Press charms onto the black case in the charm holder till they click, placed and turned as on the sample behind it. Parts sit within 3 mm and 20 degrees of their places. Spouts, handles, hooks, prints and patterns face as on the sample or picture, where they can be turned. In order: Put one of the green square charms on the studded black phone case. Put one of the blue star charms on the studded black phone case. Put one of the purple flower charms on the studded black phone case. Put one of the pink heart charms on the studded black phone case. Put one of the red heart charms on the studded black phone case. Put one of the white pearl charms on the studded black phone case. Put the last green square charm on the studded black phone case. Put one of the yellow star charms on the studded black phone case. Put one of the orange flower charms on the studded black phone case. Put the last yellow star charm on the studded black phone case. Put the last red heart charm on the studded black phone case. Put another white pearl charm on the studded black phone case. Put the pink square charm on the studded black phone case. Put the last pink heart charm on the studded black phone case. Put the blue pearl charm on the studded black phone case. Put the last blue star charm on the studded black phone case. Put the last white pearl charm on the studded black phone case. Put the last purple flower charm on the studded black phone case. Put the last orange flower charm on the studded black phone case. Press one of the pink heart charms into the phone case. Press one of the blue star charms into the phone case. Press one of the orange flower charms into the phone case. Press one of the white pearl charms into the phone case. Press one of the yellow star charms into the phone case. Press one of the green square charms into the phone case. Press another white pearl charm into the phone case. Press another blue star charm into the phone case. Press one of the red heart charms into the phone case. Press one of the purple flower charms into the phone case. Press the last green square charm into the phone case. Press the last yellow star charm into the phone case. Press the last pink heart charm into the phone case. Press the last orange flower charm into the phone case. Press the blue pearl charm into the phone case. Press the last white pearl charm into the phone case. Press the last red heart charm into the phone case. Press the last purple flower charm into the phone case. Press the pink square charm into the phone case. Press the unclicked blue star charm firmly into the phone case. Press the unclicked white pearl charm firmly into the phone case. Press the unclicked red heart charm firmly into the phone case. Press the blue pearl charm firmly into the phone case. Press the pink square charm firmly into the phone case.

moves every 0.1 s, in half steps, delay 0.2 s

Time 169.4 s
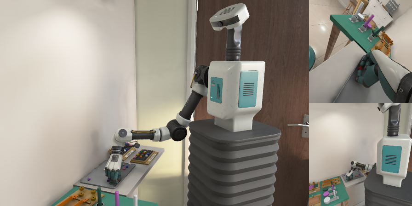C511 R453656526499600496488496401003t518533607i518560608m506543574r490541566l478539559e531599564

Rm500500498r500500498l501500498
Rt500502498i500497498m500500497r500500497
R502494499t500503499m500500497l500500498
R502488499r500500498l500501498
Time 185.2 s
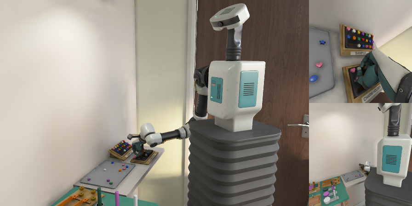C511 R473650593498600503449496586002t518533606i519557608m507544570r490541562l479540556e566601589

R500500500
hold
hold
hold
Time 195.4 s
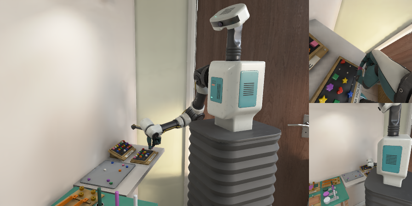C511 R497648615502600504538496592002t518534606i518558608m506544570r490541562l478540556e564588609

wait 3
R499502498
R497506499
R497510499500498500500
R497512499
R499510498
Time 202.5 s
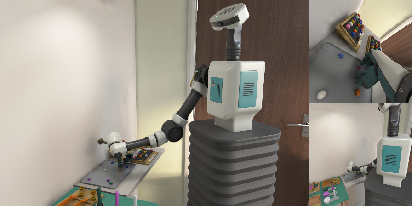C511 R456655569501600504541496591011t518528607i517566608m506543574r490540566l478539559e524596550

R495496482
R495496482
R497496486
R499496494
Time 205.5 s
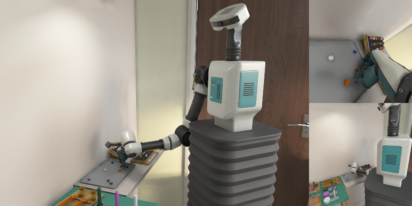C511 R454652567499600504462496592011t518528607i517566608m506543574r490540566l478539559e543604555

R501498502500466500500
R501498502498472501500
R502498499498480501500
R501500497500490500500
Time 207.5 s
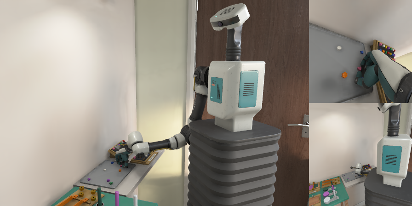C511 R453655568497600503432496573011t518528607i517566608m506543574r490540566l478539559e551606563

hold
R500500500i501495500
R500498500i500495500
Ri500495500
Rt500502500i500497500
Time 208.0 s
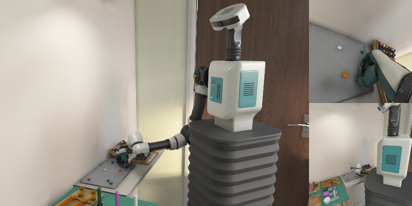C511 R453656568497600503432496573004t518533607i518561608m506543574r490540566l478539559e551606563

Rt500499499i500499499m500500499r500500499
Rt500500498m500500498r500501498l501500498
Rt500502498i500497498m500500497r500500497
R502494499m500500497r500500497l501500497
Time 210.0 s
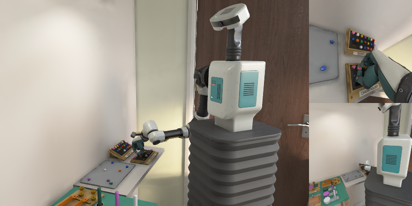C511 R476645590497600503440496580003t517533607i518558608m506544569r490541562l479539556e570599592

R545502542500508500500
R535504532502508499500
R525506521502506499500
R515506512502504499500
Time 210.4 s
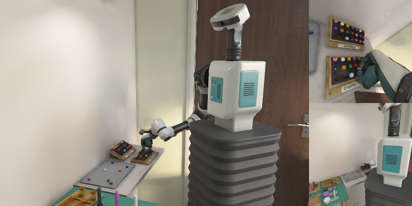C511 R488646601497600503445496583003t517533607i518558608m506544569r490541562l479539556e578587609

R508504507500504500500
hold
hold
R499498498
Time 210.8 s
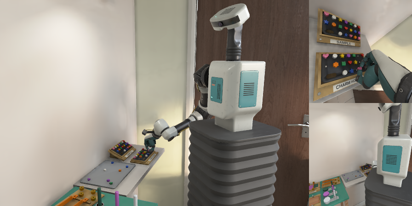C511 R492647605497600504448496585003t517533607i518558608m506544569r490541562l479539556e580584612

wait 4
R497500495
hold
hold
hold
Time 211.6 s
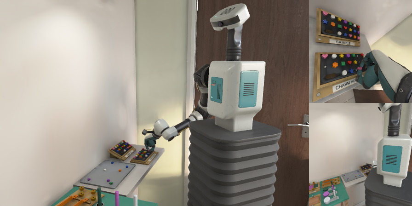C511 R492647605497600504448496585003t517533607i518558608m506544569r490541562l479539556e580584612

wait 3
R497502499
R497506499499502498500
R497510499
R497512499500502500500
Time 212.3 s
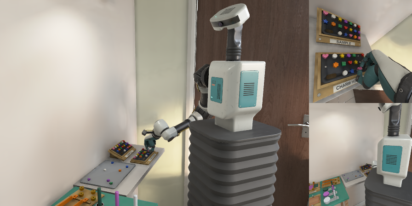C511 R492648605498600503448496585003t517533607i518558608m506544569r490541562l479539556e580584612

R499510498
R499508498
R498504496
hold
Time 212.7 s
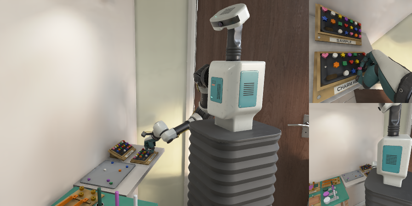C511 R492651605498600503449496586003t517533607i518558608m506544569r490541562l479539556e580586610

hold
R499498498
hold
hold
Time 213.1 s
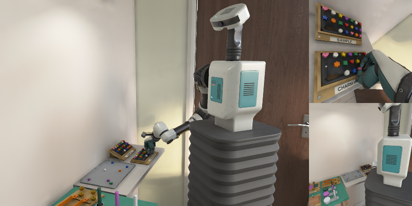C511 R492651605498600503449496586002t517533606i518558608m506544569r490541562l479539556e580587609

Ri500499500
R499496498t500500501i500499500
R499494498t500498500i500502500
R499490498t500495501i500504500
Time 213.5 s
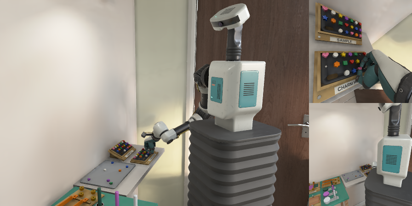C511 R492651605498600503449496586003t517533606i518558608m506544569r490541562l479539556e580587609

R498484496t500494499i499508499m500500501r500500501l500500501
R497478495t500496500i499506500m500500502r500500502l500500502
R494478489t500499500r500499503
R489480483502496499500t500501500m500500504r500500502l500500502
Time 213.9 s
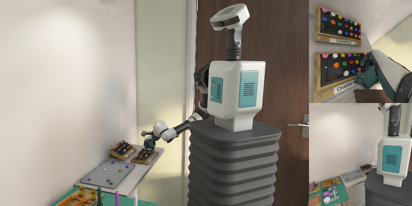C511 R492649605498600503449496586011t517528607i518564608m506544570r490541562l479539557e580586611

R476482467502494499500m500500502r500500502
R463486452500492500500m500500502l500500501
R449492434500492500500m500500501
R442498424500490500500
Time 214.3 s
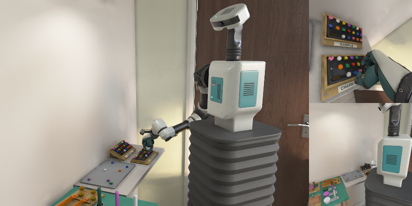C511 R488646601498600503447496585012t517528607i517566608m506544573r490541565l479539559e578587609

R437502415500490500500
R435506415500490500500
R436512416500490500500
R442516424500490500500r500500501
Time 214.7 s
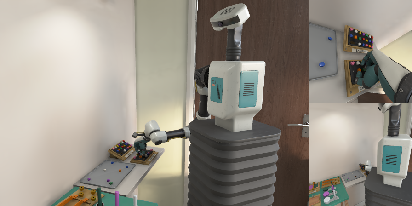C511 R477646585498600503441496581011t517528607i517566608m506544574r490541565l478539559e571601589

R452518435501490502500
R461516448501490502500
R472514460500490500500
R481512472498492501500
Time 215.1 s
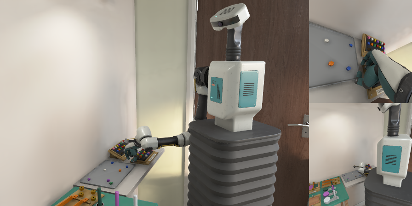C511 R465650571498600504436496576011t517528607i517566608m506544574r490541566l478539559e562607568

R489508483
R495504491500498500500
hold
hold
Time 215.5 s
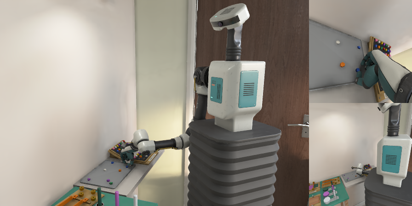C511 R461652566498600503432496573011t517528607i517566608m506544574r490541566l478539559e558607562

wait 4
R503498501
hold
hold
hold
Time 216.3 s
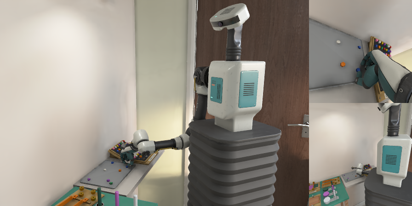C511 R461653566498600503432496573011t517528607i517566608m506544574r490541566l478539559e558607562

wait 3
R501502497501500502500
R501506497
R503510496
R503508496
R501506497
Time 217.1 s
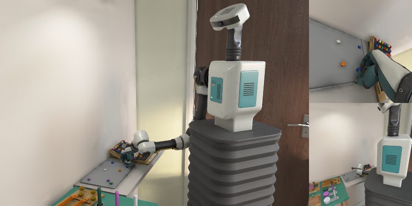C511 R461654566497600503432496573011t517528607i517566608m506544574r490541566l478539559e559607562

hold
hold
R502498499
hold
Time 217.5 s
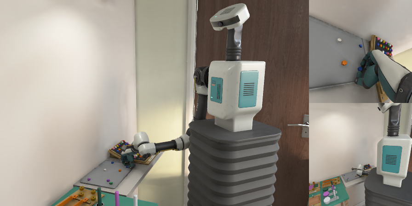C511 R462655566497600503432496573011t517528607i517566608m506544574r490541566l478539559e559607562

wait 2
R499500498t500505500i501495500
hold
R501500497i500495500
Ri500495500
Rt500501500i500495500
Rt500502500i501495500
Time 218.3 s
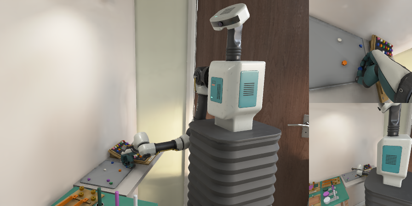C511 R461656566497600503432496573005t517532607i518561608m506544574r490541566l478539559e559607562

Rt500499499i500499499r500500499
Rt500500499m500500498r500500498l501500499
Rm500500497r500500497l501500498
R499496498t500502499i500497499m500500497r500500497l500500497
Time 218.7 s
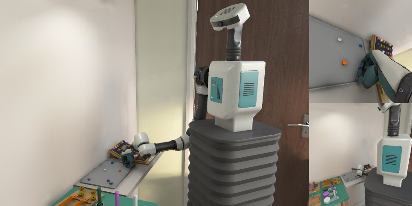C511 R462656566497600503432496573003t517533607i518558609m506544574r490541566l478539559e559607562

R499490498m500500497r500500497
R500482500
R502474499
R504470503500498500500
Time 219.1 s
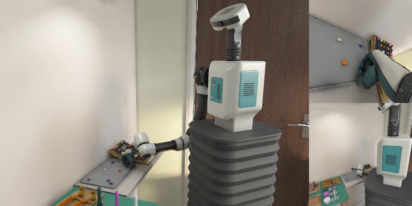C511 R462655565497600503432496573003t517533606i518558608m506544570r490540563l479539556e559607562

R506470508
R513470520500494500500
R520472534500492500500
R530476552500492500500
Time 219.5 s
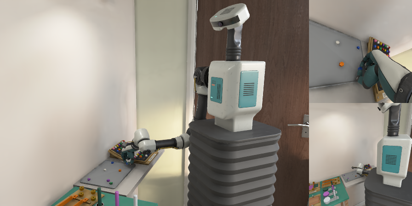C511 R462650567497600503431496572002t517533606i518558608m506544569r490540562l478539556e560607564

R536482565500492500500
R541488573500490500500
R544494579500488500500
R546496582500490500500
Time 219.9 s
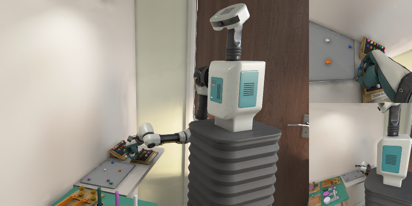C511 R468646577497600503427496568002t517533606i518558608m506544569r490540562l478539556e566605578

R546496582500490500500
R544496579500490500500
R541498573500490500500
R535500563502490499500
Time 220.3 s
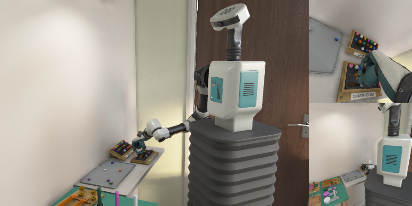C511 R477645594496600503422496563002t517533606i518558608m506544569r490540562l478539556e573591606

R530502552502490499500
R522504538500490500500
R515506528500492500500
R509506518500494500500
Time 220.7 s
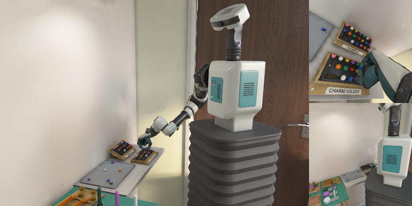C511 R485646608496600503418495557002t517533606i518558608m506544569r490540562l478539556e572565628

R505502509500496500500
R504500503
hold
hold
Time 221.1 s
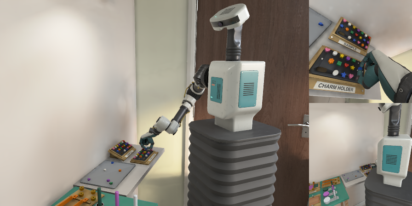C511 R487647612496600502415495553002t517533606i518558608m506544569r490540562l478539556e567555633

hold
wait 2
R496498497
hold
R498498496
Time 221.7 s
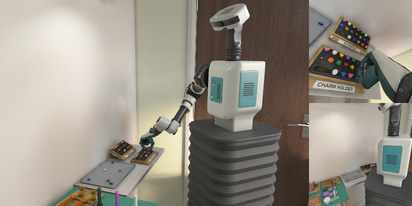C511 R487647613496600502415496552002t517533606i518558608m506544569r490540562l478539556e567554633

hold
hold
hold
hold
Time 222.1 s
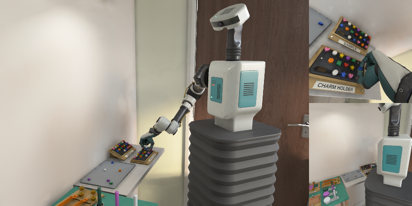C511 R487647612496600502415496552002t517533606i518558608m506544569r490540562l478539556e568555633

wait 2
R497502499
R497506499
R497510499
R496512497
R496510497
R498508496
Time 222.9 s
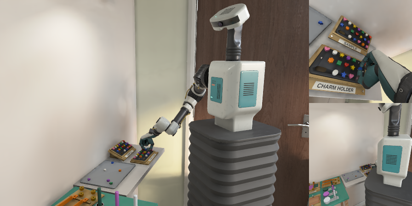C511 R487649613496600502415496552002t517533606i518558608m506544569r490540562l478539556e570559631

R499504498
R499502498t501501500
hold
hold
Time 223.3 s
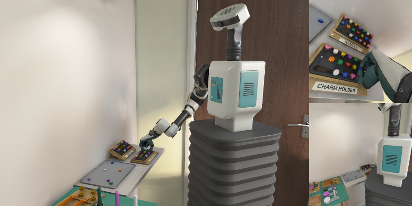C511 R487651613496600502415496552002t517533606i518558608m506544569r490540562l478539556e573564629

Ri500498499
R499498498i500499500
R499494498t500499500i500501500
R499490498t500496500i500503500
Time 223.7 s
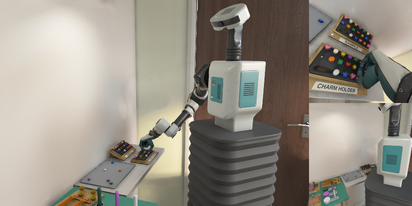C511 R487651613496600502415495552002t518533606i518558608m506544569r490540562l478539556e573564629

R499484498t499494500i499506500
R498478496t499496500i499507500m500500502r500500502l500500502
R492472493501496497500m500499503
R484472486501494497500m500499503r500500502
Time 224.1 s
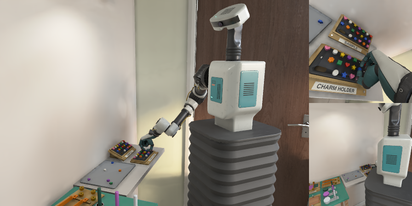C511 R487650613496600502415496553007t518530606i518561608m506544569r490540562l478539556e571561630

R468472474500492500500m500500503r500500502l501500502
R453476466500490500500r500500502
R436480457500488500500
R426486449500486500500
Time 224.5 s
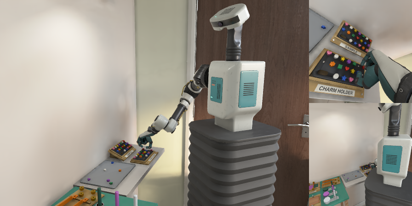C511 R483645610497600502413496549011t517528606i517566608m506543573r490540564l478539558e563553634

R419492441501486502500
R415496436501486502500
R411498434500486500500
R410498437500486500500
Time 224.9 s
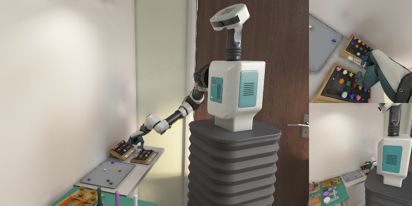C511 R469642601496600502409496541011t517528606i517566608m506543574r490540566l479539559e565574622

R415496441501486502500
R424498445503486501500
R437502454503486501500
R448508462501486502500
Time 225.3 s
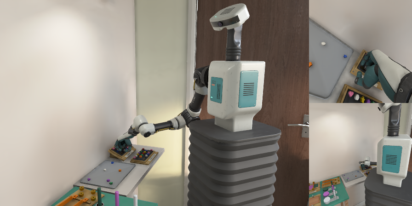C511 R451642588497600501405497532011t517528606i517566608m506543574r490540566l479539559e554593601

R464516474501488502500
R476522481500490500500
R487526489500494500500
R495526494
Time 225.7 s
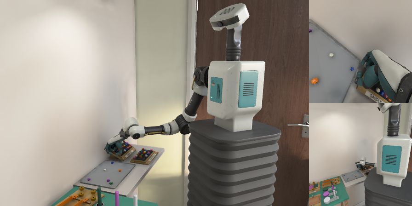C511 R439644580496600501403496523011t517528606i517566608m506543574r490540566l479539559e545598588

R498522496
R501518497
R501512497
R502508499
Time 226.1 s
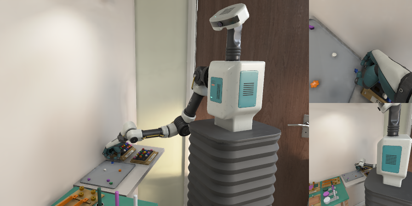C511 R437650579497600501402497520011t517528606i517566608m506543574r490540566l479539559e543599584

hold
hold
hold
hold
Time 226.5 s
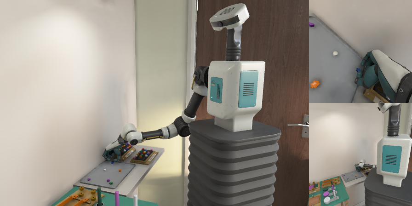C511 R437653579497600501402496520011t517528606i517566608m506543574r490540566l479539559e543600583

hold
R503496501
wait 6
R502502495
R503506492
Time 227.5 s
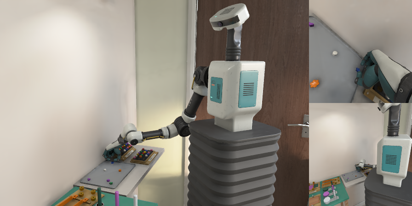C511 R438653579496600501402496520011t517528606i517566608m506543574r490540566l479539559e543600583

R503510492498500501500
R501508493
R502506495
R501502497
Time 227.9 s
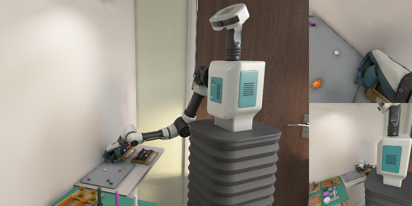C511 R438654578496600500402496520011t517528606i517566608m506543574r490540566l479539559e543600582

hold
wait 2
R501498497t500505500i500495500
R501500497
Ri501495500
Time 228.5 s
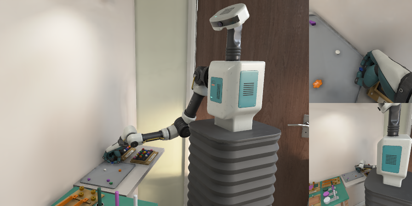C511 R438655578496600500402496520011t517528606i517566608m506543574r490540566l479539559e543600581

R502498499i501495500
Rt500501500i500495500
Rt500498500i500495500
Rt500496500i500495500
